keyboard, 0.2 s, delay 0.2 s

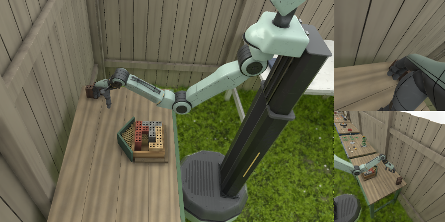R -252 1047 1010, -6 99 -8, -69 1 72, 91, tips 19 1 149, 31 111 150, 8 111 150, -13 48 79. Base. Camera 1174, 8 73 67, 99 -10 0

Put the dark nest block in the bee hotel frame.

> a19 w38 k2 e11 j3 x1
